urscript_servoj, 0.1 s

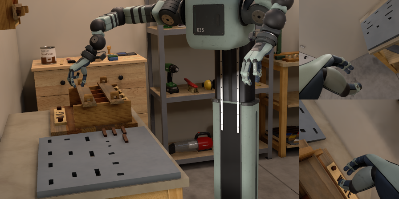R joints 142 92 29 114 55 35 -47, 430 -472 181, 3 -2 -100, 86 -51 3, 21, tips 13 23 104, 20 57 106, 5 57 105, -9 34 56. L joints 152 22 -25 119 -19 2 -40, 473 346 270, 0 0 -100, -98 19 0, 35, tips 13 -16 104, 20 -63 105, 5 -63 105, -8 -34 55. Torso joints 832. Base. Camera 1725 906 540, -77 -59 -23, -60 80 -5
servoj([2.4814, 1.6078, 0.5009, 1.9912, 0.9553, 0.6088, -0.8201]) # right
rq_move(188) # right
set_thumb([0.013, 0.023, 0.104]) # right
set_index([0.020, 0.057, 0.106]) # right
set_middle([0.005, 0.057, 0.105]) # right
set_ring([-0.009, 0.034, 0.056]) # right
servoj([2.6509, 0.3855, -0.4342, 2.0734, -0.3335, 0.0270, -0.7029]) # left
rq_move(146) # left
set_thumb([0.013, -0.016, 0.104]) # left
set_index([0.020, -0.063, 0.105]) # left
set_middle([0.005, -0.063, 0.105]) # left
set_ring([-0.008, -0.034, 0.055]) # left
set_torso([0.832])
set_base([0.000, 0.000, 0.0000])

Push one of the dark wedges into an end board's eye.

servoj([2.3570, 1.2984, 0.4554, 2.0619, 0.8995, 0.6110, -0.4462]) # right
rq_move(183) # right
set_thumb([0.013, 0.022, 0.105]) # right
set_ring([-0.008, 0.034, 0.055]) # right
servoj([2.6519, 0.3860, -0.4349, 2.0726, -0.3340, 0.0250, -0.7030]) # left
set_index([0.020, -0.062, 0.105]) # left
set_base([0.000, 0.000, -0.0003])
